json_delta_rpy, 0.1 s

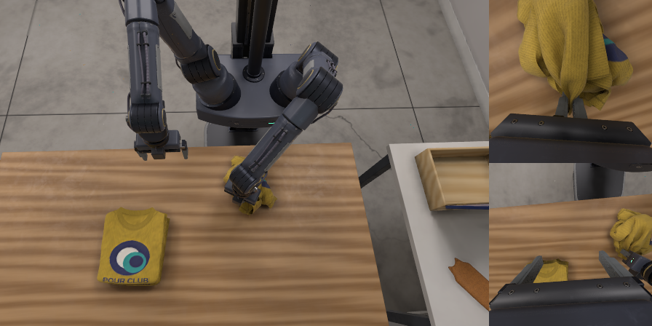R 381 -313 1040, 0 0 -100, 0 100 0, 110. L 474 -80 847, 0 0 -100, 49 87 0, 8. Base. Camera 750 -150 1892, -36 8 -93, 7 100 6

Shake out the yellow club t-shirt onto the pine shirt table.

{"left": {"position": {"x": -0.9, "y": 0.2, "z": 7.2}, "rotation": {"roll": -0.4, "pitch": -0.7, "yaw": 0.0}, "grip": 0.06}}
